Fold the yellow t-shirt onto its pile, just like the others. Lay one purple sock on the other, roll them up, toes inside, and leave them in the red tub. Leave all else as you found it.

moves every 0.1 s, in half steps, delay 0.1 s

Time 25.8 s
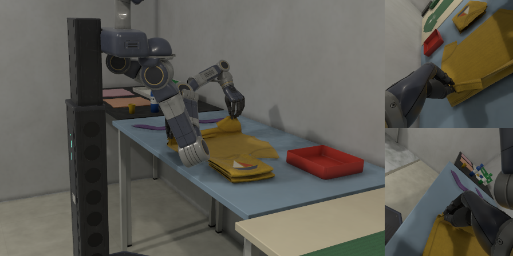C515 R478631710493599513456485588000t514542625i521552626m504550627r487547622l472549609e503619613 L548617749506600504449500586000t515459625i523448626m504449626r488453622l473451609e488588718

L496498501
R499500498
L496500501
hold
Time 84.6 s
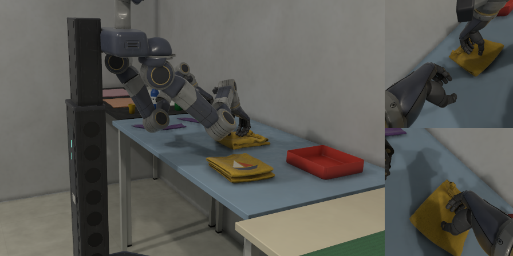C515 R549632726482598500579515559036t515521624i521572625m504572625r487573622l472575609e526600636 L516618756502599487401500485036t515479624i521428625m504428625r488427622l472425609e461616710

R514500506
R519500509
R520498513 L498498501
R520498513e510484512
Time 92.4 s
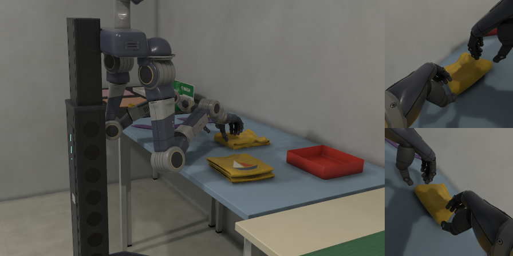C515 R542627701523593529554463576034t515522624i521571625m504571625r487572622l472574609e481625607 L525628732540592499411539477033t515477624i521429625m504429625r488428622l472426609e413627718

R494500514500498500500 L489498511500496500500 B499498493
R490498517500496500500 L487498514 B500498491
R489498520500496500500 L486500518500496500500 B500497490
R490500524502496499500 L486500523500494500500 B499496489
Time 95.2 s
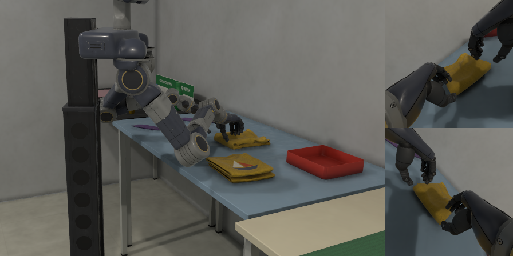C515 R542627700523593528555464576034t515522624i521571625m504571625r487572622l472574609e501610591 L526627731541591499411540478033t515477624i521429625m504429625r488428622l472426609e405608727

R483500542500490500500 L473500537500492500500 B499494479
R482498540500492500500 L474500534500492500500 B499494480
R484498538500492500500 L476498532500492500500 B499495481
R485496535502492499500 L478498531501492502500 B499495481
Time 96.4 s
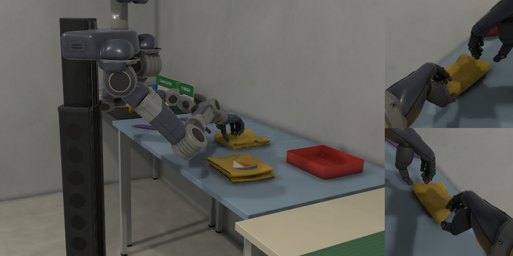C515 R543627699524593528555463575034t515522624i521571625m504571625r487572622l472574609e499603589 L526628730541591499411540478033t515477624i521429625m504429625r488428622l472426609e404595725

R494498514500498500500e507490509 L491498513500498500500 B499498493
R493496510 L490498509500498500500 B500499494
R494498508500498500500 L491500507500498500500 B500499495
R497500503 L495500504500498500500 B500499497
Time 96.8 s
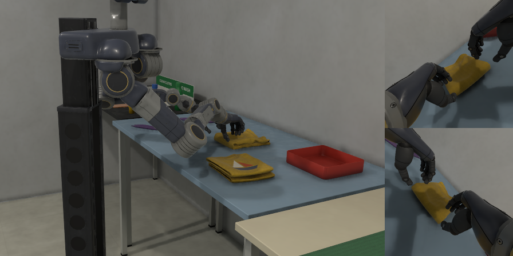C515 R543627699524593528555463575034t515522624i521571625m504571625r487572622l472574609e499601589 L526627730541591499411539478033t515477624i521429625m504429625r488428622l472426609e404592725

R496500501 L496498501 B500499498
hold
hold
hold
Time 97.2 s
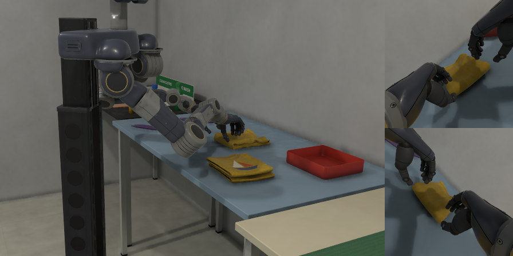C515 R543628699524593528555464575034t515522624i521571625m504571625r487572622l472574609e498601589 L526628730540591499411539478033t515477624i521429625m504429625r488428622l472426609e404592724

R496502501 L498502501
R494506502500498500500 L499506502e501512489
R492510502 L497510505500498500500
R490512503502498499500 L498512507
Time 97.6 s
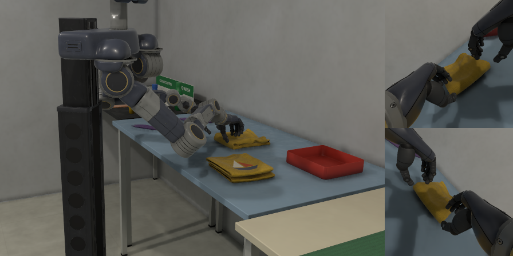C515 R542629699523593528555464576034t515522624i521571625m504571625r487572622l472574609e498601589 L526629730540591499411539478033t515477624i521429625m504429625r488428622l472426609e404593723

R490514503 L498514507
R492516502 L497516505499498498500
R494516502500498500500 L497516503
R496516501 L498516501
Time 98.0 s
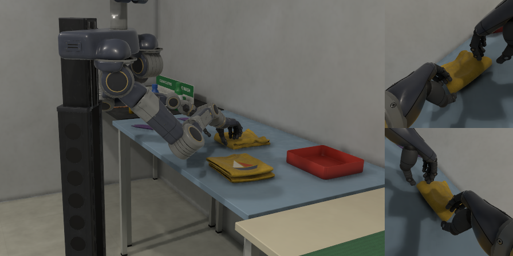C515 R541632700523593529554463576034t515522624i521571625m504571625r487572622l472574609e497603589 L526632732541591499411540476033t515477624i521429625m504429625r488428622l472426609e404594722

R498518499 L498516499
R498516499 L498516499
R498512499 L498512499
R499508498 L498508499
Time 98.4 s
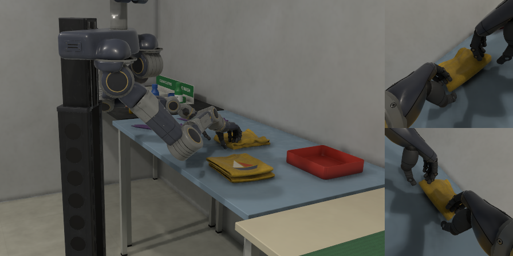C515 R540636701523593529553463576034t515522624i521571625m504571625r487572622l472574609e495604590 L526636732541591499411540476033t515477624i521429625m504429625r488428622l472426609e404595721

R499504498
hold
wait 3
R499498498 L499498496
hold
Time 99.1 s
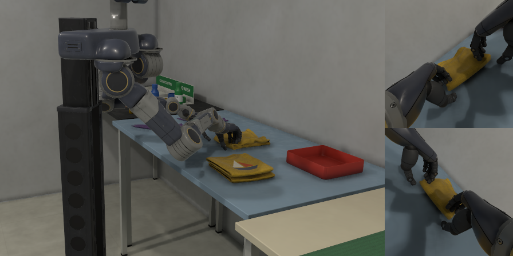C515 R540637701523593529553463576034t515522624i521571625m504571625r487572622l472574609e495605590 L526637732541591499411540476033t515477624i521429625m504429625r488428622l472426609e404595721

R499498496
L499500498
hold
hold
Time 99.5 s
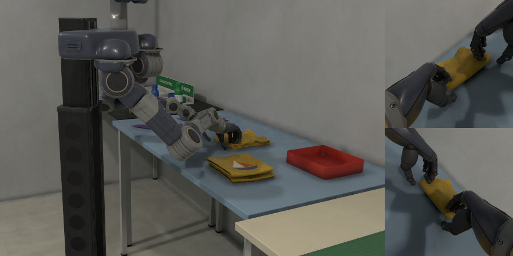C515 R541637700523593529553463576034t515522624i521571625m504571625r487572622l472574609e495605589 L526637732541591499411540476033t515477624i521429625m504429625r488428622l472426609e404595721

L498498499
R502498499t500505500i500496500m500495500r500495500l500494500 L500498500t500496500i500504500m500505500r500505500l500505500
R505498503 L505498503
R507500504i500496500m500495500r500495500 L509500504i500504500m500505500r500505500l500505500
R509500504t500504500i500496500m500495500r500495500l500495500 L509500504t500497500i500504500m500505500r500505500l501505500
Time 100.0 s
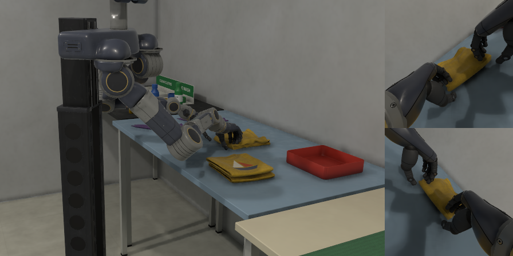C515 R541637701523593529553463576027t515526624i521569625m504568625r487569622l472569609e495604590 L527637732541591499411540476028t515475624i521432625m504432625r488432622l472430609e405596721

R509498504t500504500i500496500m500495500r500495500l500495500 L507500504t500497500i500504500m500505500r500505500l501505500
R507498504t500504500i500496500m500495500r500495500l500495500 L507498504t500497500i500504500m500505500r500505500l500505500
R508500506t499504500i500495500m500495500r500495500l501495500 L509498504t500497500i500504500m500505500r500505500l500505500
R510500506t499504500i500495500m500495500r500495500l501495500 L509500504t500496500i500504500m500505500r500505500l500505500
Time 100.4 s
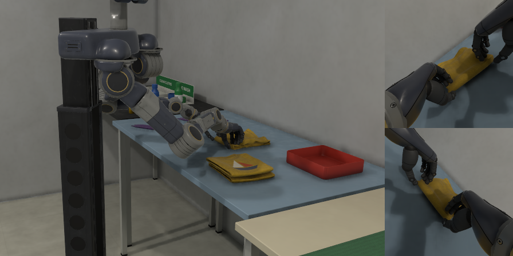C515 R544637702523593529553463576018t516530624i521564625m504562625r487563622l472564609e497603591 L529637733541591499411540476019t515471624i521436625m504438625r488438622l473436609e407597723

R509498504t500504500i500495500m500495500r500495500l500495500 L508500506i500504500m500505500r500505500l500505500
R509500504t500505500i500495500m500495500r500495500l500496500 L508500506t500496500i500504500m500505500r500505500l500505500
R507500504t500505500i500495500m500495500r500495500l500496500 L507500504t500496500i500505500m500505500r500505500l500505500
R507500504t500505500i500495500m500495500r500495500l500495500 L509500504t499495500i500505500m500506500r500505500l500505500
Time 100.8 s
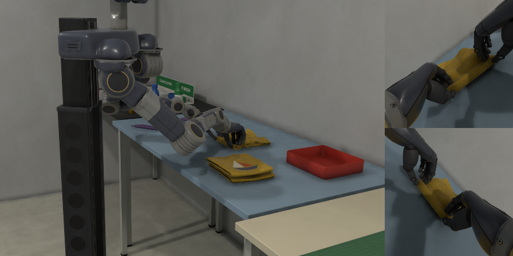C515 R546638703523593529553463576008t515534625i521559625m504557625r487557622l472558609e498601593 L532638735541591499411540476011t516468624i521441625m504443626r488444622l472442609e409598724

R507498502t500506500i500494500m500494500r500495500l500495500 L507500504t499495500i500505500m500506500r500505500l500505500
Rt500507499i500493499m500494499r500494500l500495500 Lt499493500i500506500m500507499r500505500l500505500
Rt500509499i500492499m500493499r500495500l500495500 Lt500492499i500507499m500507498r500505500l500505500
Rt500505498i499492498 Lt500496499i500508499
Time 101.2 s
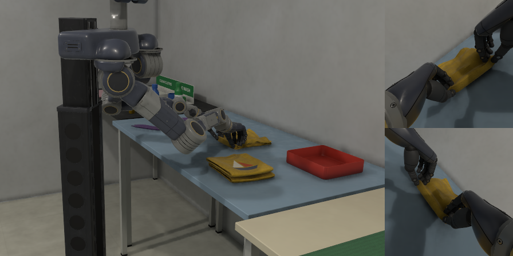C515 R548637704523593529553463576003t515535626i522555626m504553627r487550622l472552609e498600594 L533638736541591499411540476006t515467626i521445626m504447627r488450622l472448609e411599725

Rt501518495i499491497m501494497 Lt500488497i499507498m501505498
Rt503531488i498485494m501490495 Lt501476491i498513495m501507496
Rt504541481i498480491m502488493 Lt503464485i498517492m502510495
Rt504539481i497480491 Lt504461482i498519491m501512494
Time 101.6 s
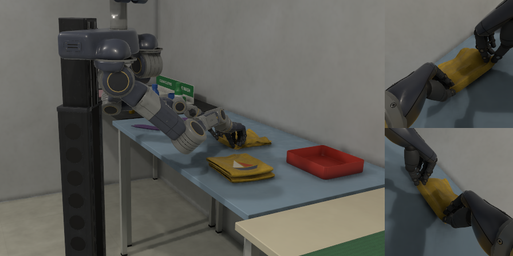C515 R548637704523593529553463576001t515536626i522552626m503552627r487547622l472549609e498600594 L533637736541591499411540476002t515467626i521449626m504449626r488453622l472451609e411599725

Rm501486492
hold
hold
Lt504463482
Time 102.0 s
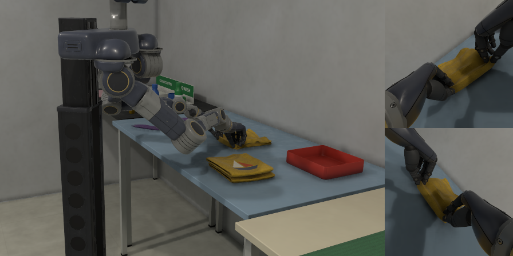C515 R548637704523593529553463576000t516538626i522552626m508553628r487547622l472549609e498600594 L533637736541591499411540476000t516464625i521447626m502451626r488453622l472452609e411599725

R498498499 L499498498
R500492500 L499490498501500502500
R500482500 L499482498
R501474502499500502500 L500476500499500502500t504463482i497522490m503511494
R502468501 L500470500
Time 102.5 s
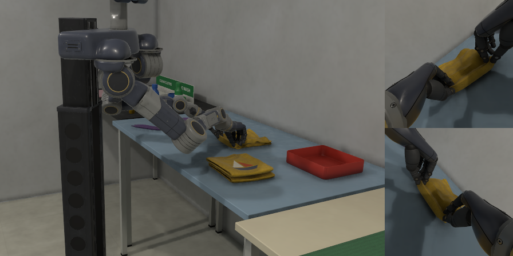C515 R548636704523593529553463576000t516538626i522552626m508553628r487547622l472549609e499600594 L534636736540591499411539476000t516463625i521447626m502452626r488453622l472452609e411599725

R502462501499500502500e518476503 L502464499499500502500
R502460501499500504500e519472503 L502460499499500502500
R504458501497500505500 L502458499499502504500
R504458499497500505500 L504458501497502505500e517492524
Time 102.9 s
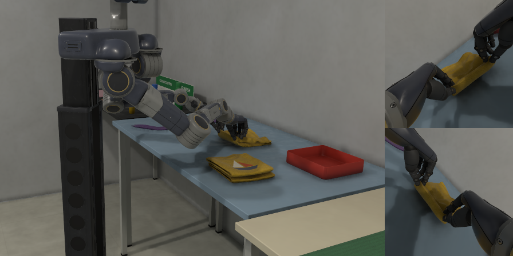C515 R549628705520594528555466576000t516538626i522552626m508553628r487547622l472549609e502595595 L534628736538592498410537476000t518464626i523448626m508451626r488453622l472452609e413597729

R502456501497502505500 L507456502497502505500e523504516
R504458499497504505500 L506458500497502505500e527510513
R504460499497504505500 L506460498497504505500e529512513
R503464497497502505500 L506464498497504505500e531510514
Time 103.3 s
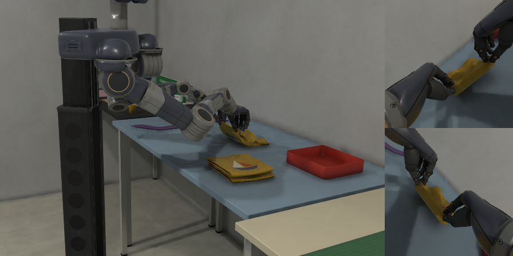C515 R550619705517595525557470576000t516538626i522552626m508553628r487547622l472549609e505589597 L536619737534594495408532477000t518464626i523448626m508451626r488453622l472452609e417597733

R503466497497502505500 L506468498497504505500e530502517
R501472498497504505500 L504472499497502505500e525498516
R499478498499504504500 L504476499499502502500e522500512
R499484498499502502500 L502484499499502502500e517502508
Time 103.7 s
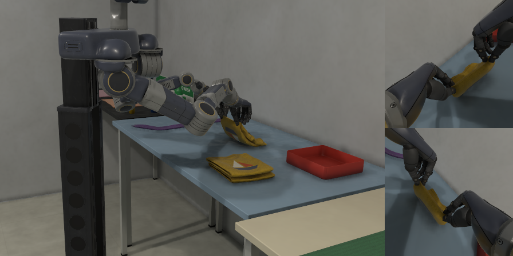C515 R551612705514596523560474575000t516538626i522552626m508553628r487547622l472549609e507585599 L537612736530595492406528478000t518464626i523448626m508451626r488453622l472452609e423598736

R499492498
R499496498
L498498499
hold
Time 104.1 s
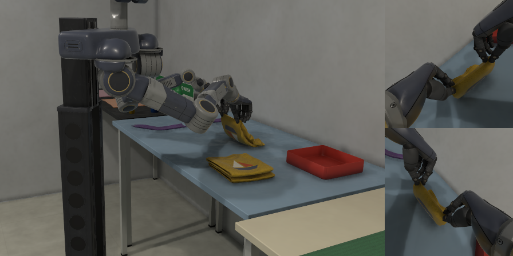C515 R551610705513597522561475575000t516538626i522552626m508553628r487547622l472549609e508583599 L538611736529595491406527479000t518464626i523448626m508451626r488453622l472452609e425598737

hold
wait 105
R498490499e501494502 L498490499e502494501
R498476499e501478502 L498476499e502478501
R498460499e501464502 L497460497e501462502
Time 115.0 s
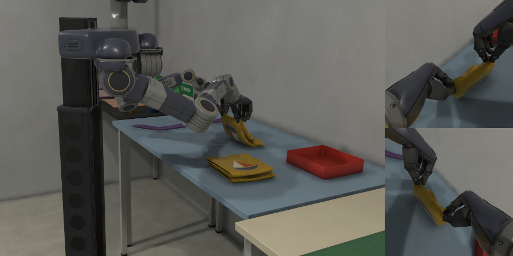C515 R552609705513597522561475575000t516538626i522552626m508553628r487547622l472549609e508583599 L538609737529595491406527479000t518464626i523448626m508451626r488453622l472452609e426598737

R497450497e501456502 L497448497e504454505
R497450497e501456502 L498448499e504456505
R498452499e501456502 L499454498e503458503
R498456499e501458502 L499458498e501458502
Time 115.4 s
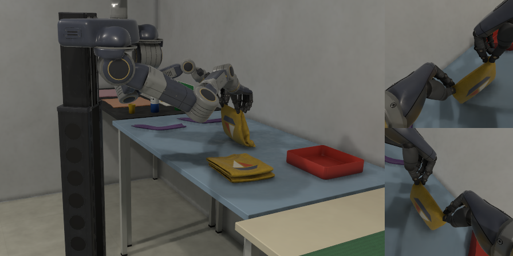C515 R551599705513597522561475575000t516538626i522552626m508553628r487547622l472549609e508574599 L537598736529595492406527479000t518464626i523448626m508451626r488453622l472452609e426589738

R498458499e500458500 L498458499e500460500
R497466497e500462500 L498466499e499464496
R497480497e498474499 L497480497e498476492
hold
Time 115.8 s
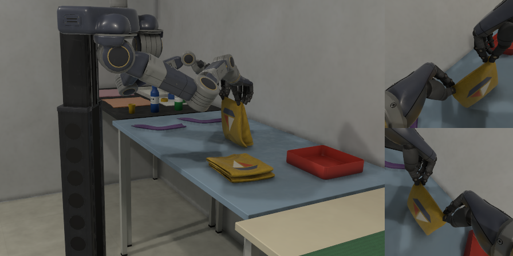C515 R551590705513597522561475575000t516538626i522552626m508553628r487547622l472549609e508565599 L538591736529595492406527479000t518464626i523448626m508451626r488453622l472452609e426580738

hold
hold
hold
hold
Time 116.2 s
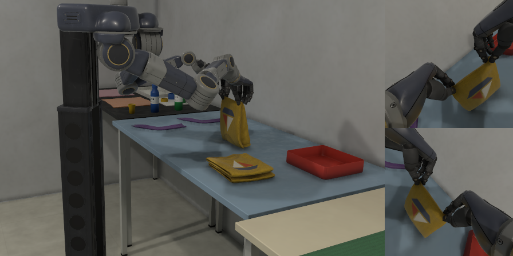C515 R551591705513597522561475575000t516538626i522552626m508553628r487547622l472549609e508564599 L538591736529595491406527479000t518464626i523448626m508451626r488453622l472452609e426579737

hold
R496496493502502499500 L496496495501502498500
R495496489501502498500 L495496489
R493498481501502498500 L493498483501504498500
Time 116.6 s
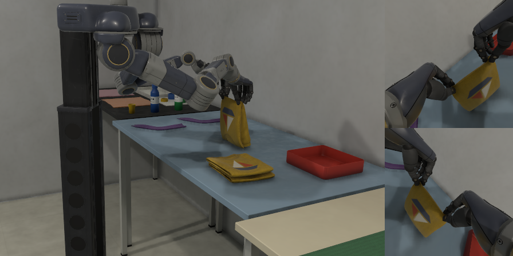C515 R551590704513597522562474574000t516538626i522552626m508553628r487547622l472549609e508564599 L537590736530595492406528480000t518464626i523448626m508451626r488453622l472452609e425579737

R490498478501504498500 L492498479501504498500
R491498474501504498500 L493496475501504498500
R488498472501504498500 L492498473501504498500
R489498468501504496500 L492498471501504496500
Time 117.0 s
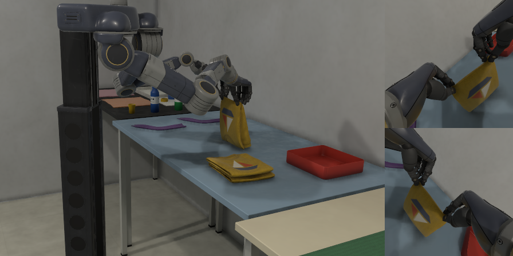C515 R550590699516596523563472572000t516538626i522552626m508553628r487547622l472549609e507567594 L536590731531595492406529483000t518464625i523448626m508451626r488453622l472452609e424580735

R486498466501504496500 L493498469503506495500
R486498466501506496500 L493498467503506495500
R486498464501506496500 L492496465501506496500
R486498464503504495500e493516469 L491496467501506496500
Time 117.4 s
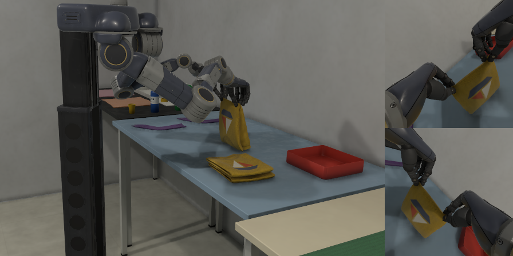C515 R547590692520595523565469570000t516538626i522552626m508554628r487547622l472549609e506571588 L535590724534594492406533487000t518464625i523448626m508451626r488453622l472452609e422582731

R486498464503504495500e491514469 L490498465501506496500
R488498464501506496500 L491498467501506496500
R488500466501506496500 L493498467503504495500
R489498470501504496500 L493500469503504495500
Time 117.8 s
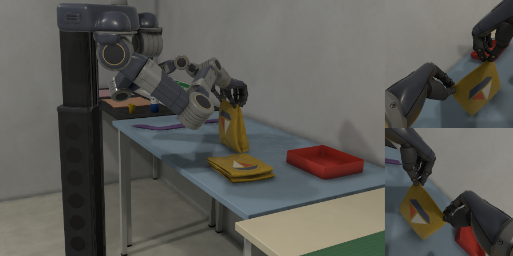C515 R545590684525594524566466566000t516538626i522552626m508554628r487547622l472549609e503576581 L534590717537593491407536491000t518464625i523448626m508451626r488453622l472452609e420584728

R488498472501504498500 L492498473501504496500
R489498474501504498500 L494498477499504498500
R492498477499504498500 L494498479501504498500
R493498481499502498500 L495498481501504498500
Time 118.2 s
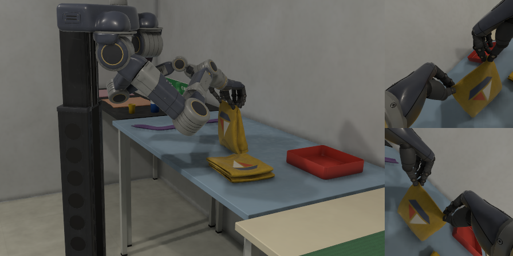C515 R543590679528593524568463564000t516538626i522552626m508554628r487547622l472549609e500579577 L533590712539592491408539494000t518463625i523448626m508451626r488453622l472452609e419586724

R494500485499502498500 L494498485
L495498491
R497498497
hold
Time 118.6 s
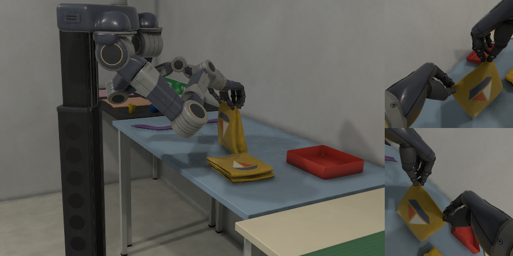C515 R543590676529593524568463563000t516538626i522552626m508554628r487547622l472549609e499581575 L533590709540591491408539496000t518463625i523448626m508451626r488453622l472452609e418586723

hold
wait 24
Le505516482
Le517540456
Le526550439
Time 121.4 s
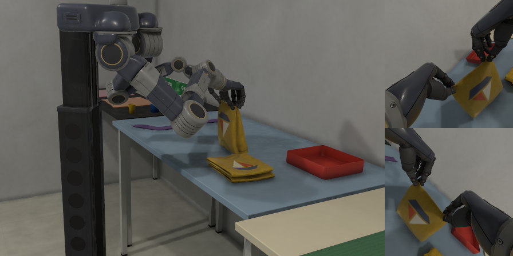C515 R543590676529593524568463563000t516538626i522552626m508554628r487547622l472549609e499581575 L533590709540591491408539496000t518463625i523448626m508451626r488453622l472452609e418587721

Le531550433
Le535544432
Le539540433
Le542534434
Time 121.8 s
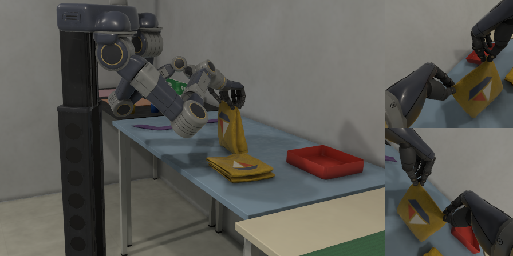C515 R543590676528593524568463563000t516538626i522552626m508554628r487547622l472549609e499581575 L533590709540591491408540496000t518464625i523447626m508451626r488453622l472452609e425598707

Le543528438
Le543522444
Le538518452
Le534514459
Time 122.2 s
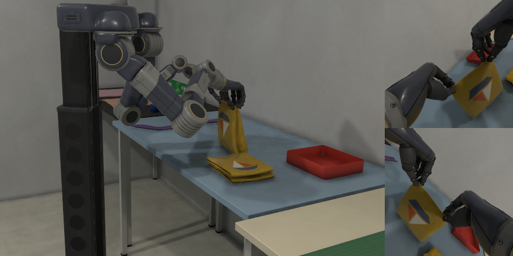C515 R543590676529593524568463563000t516538626i522552626m508554628r487547622l472549609e499581575 L533590709540591491408540496000t518464625i523447626m508451626r488453622l472452609e434604693

Le528510467
Le524506475
hold
hold
